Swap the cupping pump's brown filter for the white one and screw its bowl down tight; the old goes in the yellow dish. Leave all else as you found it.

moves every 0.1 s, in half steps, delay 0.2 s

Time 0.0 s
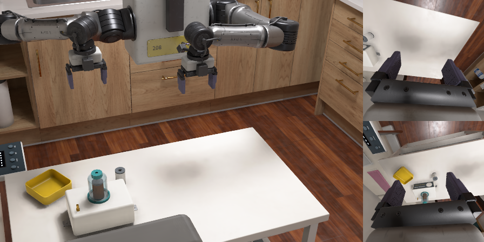C531 R429692619500600500593500536094e357661655 L516699626500600500593500536094e588665663

hold
R504504486500518500500
R507508466500548500500
R513510440500568500500
R516512418500574500500
R520512406500574500500e545460455
R522510402498572500500
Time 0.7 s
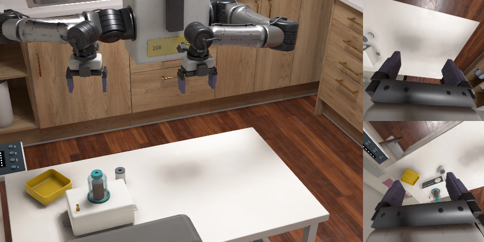C531 R431694610500600500600500499094e360659652 L516699626500600500593500536094e588665663

R522510400498574500500e553478449
R522512400500574500500
R522514402498574500500
R522514402498572500500
R520518402498572500500
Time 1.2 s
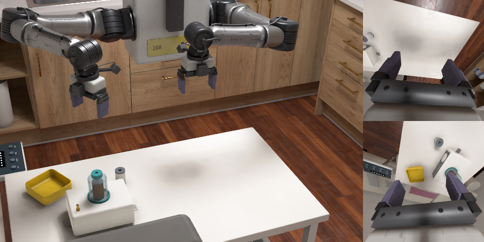C531 R436697583500600501577501436094e374651638 L516699626500600500593500536094e588665663

R520520402498574500500e577494450
R522526402498574500500e581500452
R522532406498574500500e585510452
R518542414498572500500e581522456
R516550426498572500500e575534460
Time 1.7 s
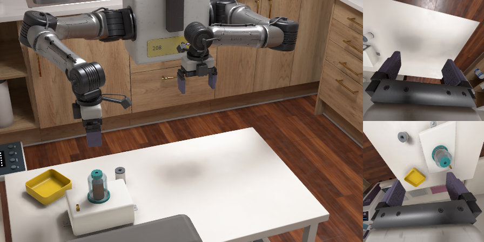C531 R442703557500600501519501402094e393650625 L516699626500600500593500536094e588665663

R511554448500574500500e553544471
R507550472500574500500
R502536488498554500500
R500516496498524500500
hold
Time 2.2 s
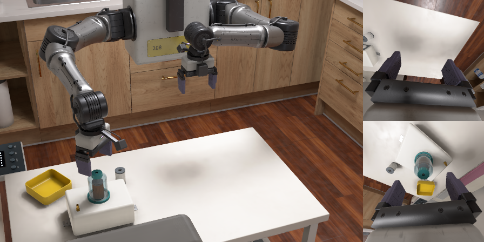C531 R445716543500600501454501411094e410658616 L516699626500600500593500536094e588665663

hold
R500500500500500500460
R500506502500500500460
R500518504500500500460
R500540504
R500554502500498500460
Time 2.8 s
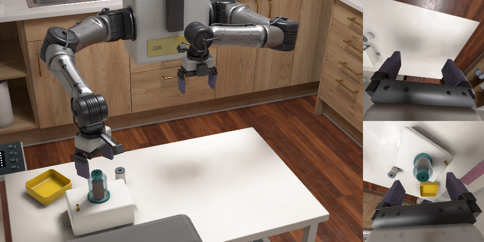C531 R445717543500600500449500414094e410660616 L516699626500600500593500536094e588665663

R500540500500500500468
hold
hold
hold
hold
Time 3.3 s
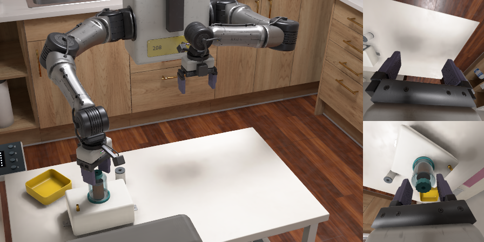C531 R445726543500600500449500414051e410664615 L516699626500600500593500536094e588665663

hold
R500500500500500500477
hold
hold
hold
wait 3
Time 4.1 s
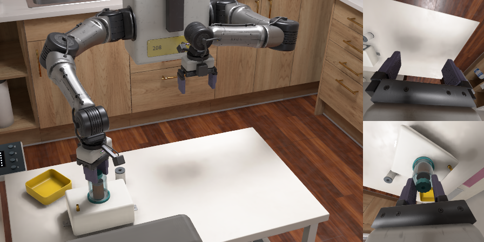C531 R445726543500600500449500414032e410664615 L516699626500600500593500536094e588665663

hold
R500500500500476500500
R500500500500432500490
R500500500500402500500e498504500
R500500500500392500500
R500500500500392500500
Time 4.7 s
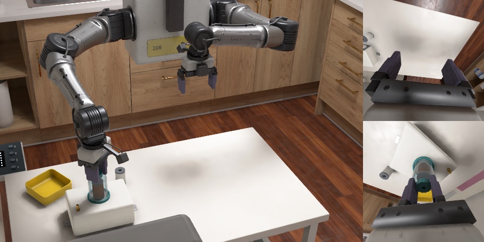C531 R445726543500600500470500405030e409665615 L516699626500600500593500536094e588665663

R500500500500392500500e498504500
R500500500500392500500
R500500500500390500500
R500500500500390500500e498504500
R500500498500392500500
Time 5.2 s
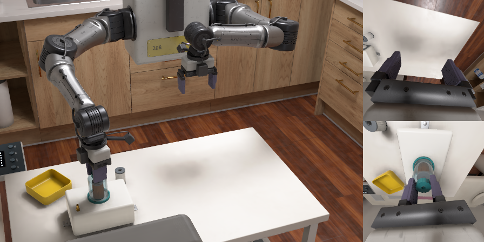C531 R445726543500600500564500423030e408666615 L516699626500600500593500536094e588665663

R500500498500392500500
R500500498500390500500
R500500498500392500500e500502500
R500500498500392500500
R500500498500392500500
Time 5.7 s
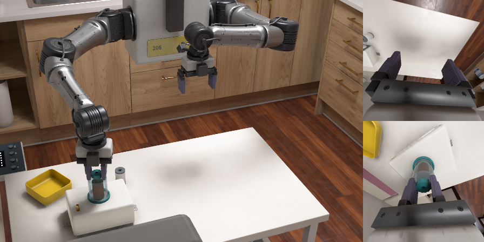C531 R445726543500600500599500513030e408668615 L516699626500600500593500536094e588665663

R502500500500392500500
R502500500500390500500e500502500
R502500500500390500500
R502500500500392500500
R502500500500392500500e500504500
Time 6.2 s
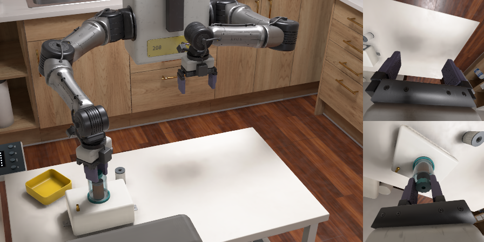C531 R445726543500600500542500591030e407669615 L516699626500600500593500536094e588665663

R502500500500390500500
R502500500500390500500
R502500500500392500500e502498500
R502500500500392500500
R502500500500392500500
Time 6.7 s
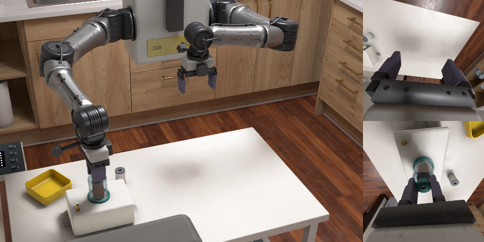C531 R445726543500600500446500584030e407671615 L516699626500600500593500536094e588665663

R502500500500392500500
R502500500500414500500
R500500500500456500500
hold
hold
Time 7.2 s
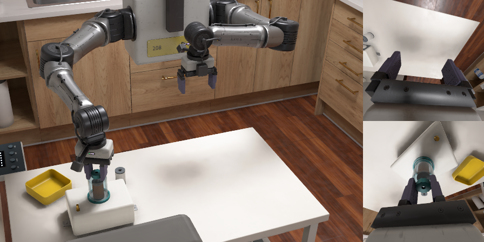C531 R445726543500600500400500506030e407672615 L516699626500600500593500536094e588665663

R502500500500500500512
hold
hold
R500500500
R498500500500508500500e500494500
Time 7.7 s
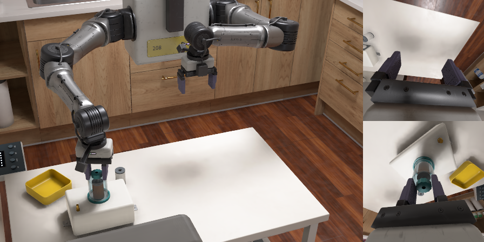C531 R445726543500600500400500500040e407672615 L516699626500600500593500536094e588665663

R498500500500546500500e500492500
R500500500500586500500
R500502500500604500500
R500500500500608500500e502492500
R500498500500608500500
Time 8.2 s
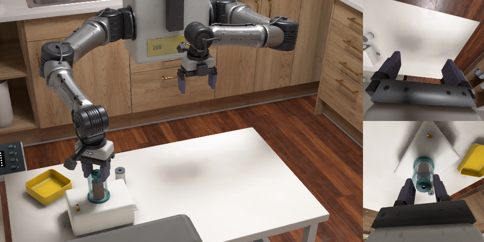C531 R445726543500600500409500541042e407671615 L516699626500600500593500536094e588665663

R500498500500608500500
R500500500500610500500
R500502500500608500500e502492500
R500500500500608500500
R500498500500608500500
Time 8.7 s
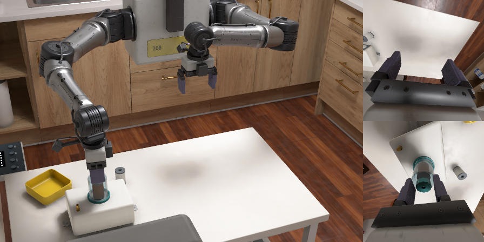C531 R445726543500600500486500599042e407670615 L516699626500600500593500536094e588665663

R500500500502610500500e504496500
R500500500502610500500
R500500500500608500500
R500500500500608500500e502492500
R500500500500608500500
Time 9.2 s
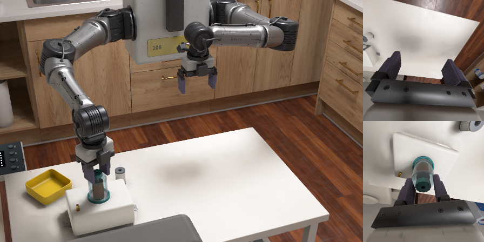C531 R445726543500600500577500564042e408669615 L516699626500600500593500536094e588665663

R500498500500608500500
R498500500500608500500e500496500
R498502500500608500500
R500500500500608500500e504488500
R500500500500608500500
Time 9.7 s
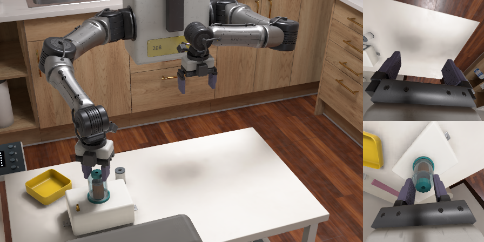C531 R445726543500600500595500470042e408667615 L516699626500600500593500536094e588665663

R502498500500610500500
R500500500500610500500
R500500500500608500500e504492500
R500500500500608500500
R500500500500608500500
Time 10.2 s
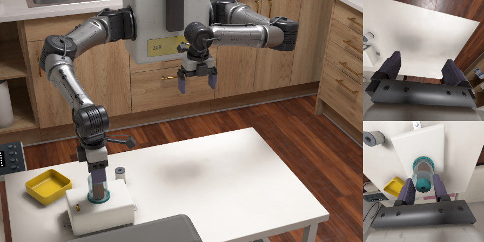C531 R445726543500600500525500403042e409666615 L516699626500600500593500536094e588665663

R500500500500602500500e504488502
R500500500500564500500
hold
R500500500
R500500500500500500500
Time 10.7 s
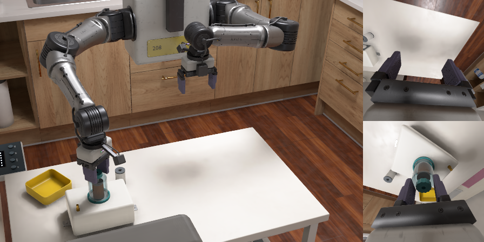C531 R445726543500600500449500414042e410663615 L516699626500600500593500536094e588665663

hold
R500500500500500500480
hold
hold
hold
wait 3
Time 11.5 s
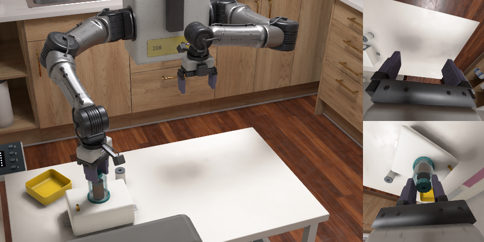C531 R445726543500600500449500414032e410663615 L516699626500600500593500536094e588665663

hold
R500500500500492500500
R500500500500456500500
R500500500500416500500
R500500500500396500500
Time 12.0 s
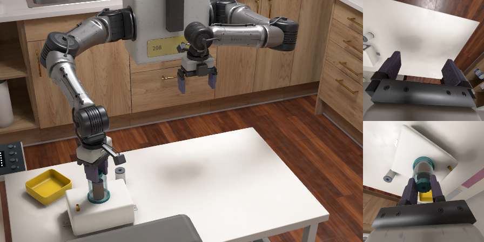C531 R445726543500600500455500411030e410663615 L516699626500600500593500536094e588665663

R500500500500392500500e496504502
R500500500500390500500
R500500500500390500500
R500500498500392500500e498506502
R500500498500392500500
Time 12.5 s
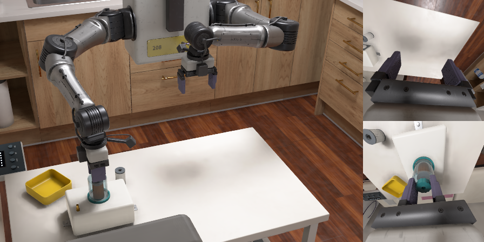C531 R445726543500600500547500412030e409665615 L516699626500600500593500536094e588665663

R500500498500392500500
R500500498500392500500e500502500
R500500498500392500500
R500500498500390500500
R500500498500390500500
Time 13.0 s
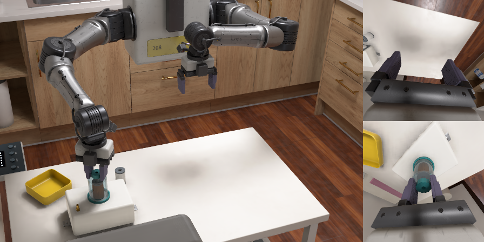C531 R445726543500600500600500492030e408667615 L516699626500600500593500536094e588665663

R502500498500392500500e500500502
R502500498500392500500
R502500498500390500500
R502500498500392500500
R502500498500392500500e502500500
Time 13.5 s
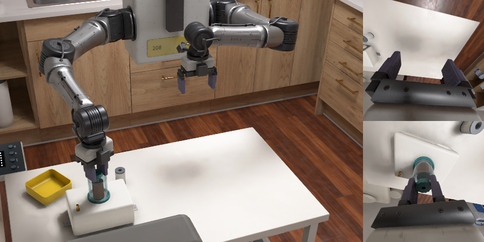C531 R445726543500600500560500580030e407668615 L516699626500600500593500536094e588665663

R502500498500390500500
R502500500500390500500
R502500500500392500500
R502500500500392500500e500502500
R502500500500390500500
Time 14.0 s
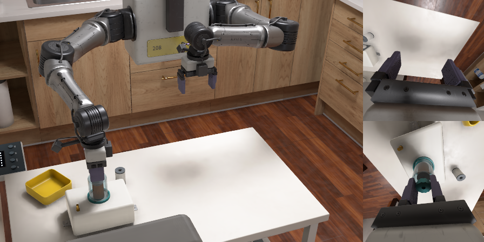C531 R445726543500600500464500593030e407670615 L516699626500600500593500536094e588665663

R502500500500390500500
R502500500500392500500e502502498
R502500500500400500500
R502500500500436500500
R500500502500476500500
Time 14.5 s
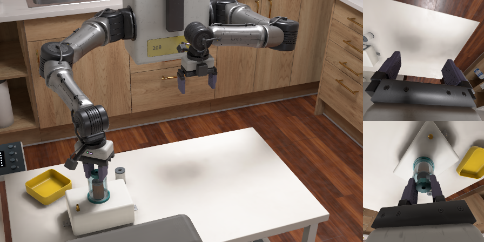C531 R445726543500600500402500520030e407671615 L516699626500600500593500536094e588665663

hold
hold
R500500500500500500512
hold
hold
hold
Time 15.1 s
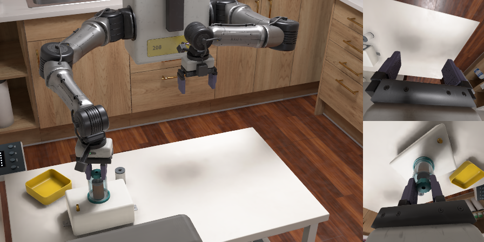C531 R445726543500600500400500500030e407671615 L516699626500600500593500536094e588665663

hold
hold
R500500500500508500500
R500500500500546500500
R500500500500584500500e500492502
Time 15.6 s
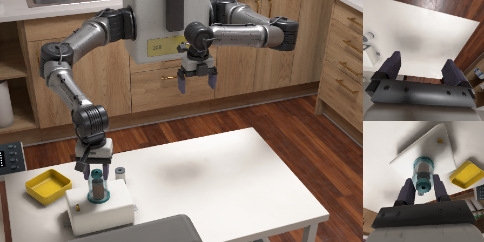C531 R445726543500600500400500501042e407671615 L516699626500600500593500536094e588665663

R500500500500604500500
R500500500500608500500
R500500500500608500500e502492500
R500500500500608500500
R502498500500608500500
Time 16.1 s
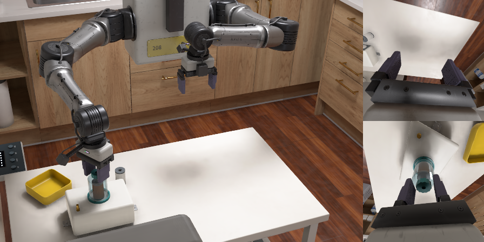C531 R445726543500600500425501567042e407671615 L516699626500600500593500536094e588665663

R500500500502610500500
R500500502502610500500e502492502
R500500500500608500500
R500500500500608500500
R500500500500608500500
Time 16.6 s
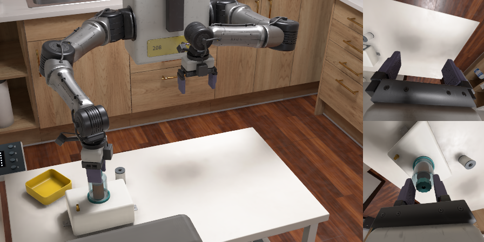C531 R445726543500600500517500599042e407669615 L516699626500600500593500536094e588665663

R500500500500608500500e502494500
R500500500500608500500
R500500500500610500500e502488502
R498500500500610500500
R500500500500608500500
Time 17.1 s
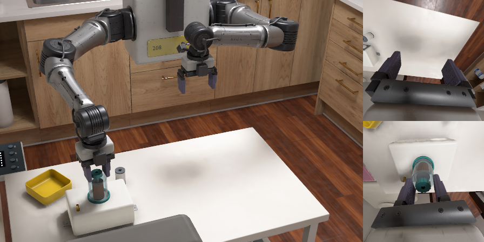C531 R445726543500600500592500539042e408668615 L516699626500600500593500536094e588665663

R500500500500608500500
R500500500500608500500e502490502
R500500500500608500500
R500498500500608500500
R500500500500608500500e502496500
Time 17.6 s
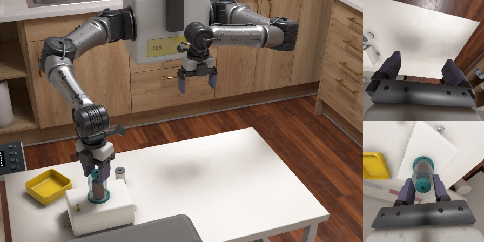C531 R445726543500600500582500443042e408666615 L516699626500600500593500536094e588665663

R500500500500608500500
R500500500500608500500e504490500
R500500500500610500500
R500500500498602500500
R500500500500564500500
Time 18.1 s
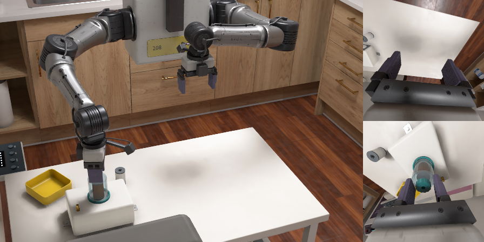C531 R445726543500600500496500400042e409665615 L516699626500600500593500536094e588665663

R500500500
hold
hold
R500500500500500500480
hold
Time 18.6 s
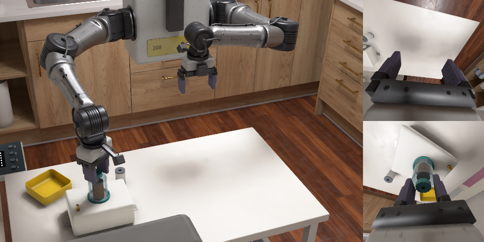C531 R445726543500600500449500414042e409664615 L516699626500600500593500536094e588665663

hold
hold
hold
hold
R500500500498492500500
R500500500498456500500e500494500
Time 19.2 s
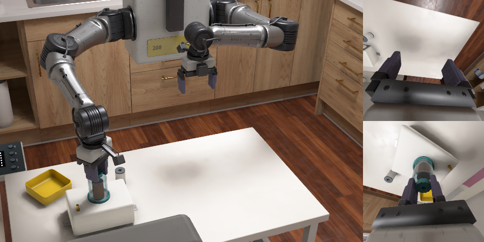C531 R445726543500600500449500414030e409664615 L516699626500600500593500536094e588665663

R500498500500416500500
R500498500500396500500
R500498500500392500500
R500498500500390500500e498504500
R500498500500390500500
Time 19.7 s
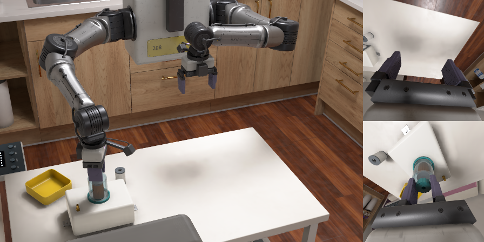C531 R445726543500600500508500400030e409665615 L516699626500600500593500536094e588665663

R500498500500392500500
R500498498500392500500e500504500
R500498498500392500500
R500496498500390500500
R500496498500390500500e498502502
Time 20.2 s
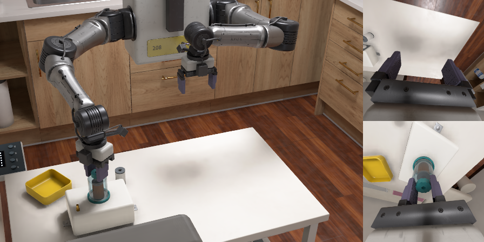C531 R445726543500600500589500454030e408667615 L516699626500600500593500536094e588665663

R500496498500392500500
R500496498500392500500
R500496498500392500500e500500500
R502496498500392500500
R502496498500392500500
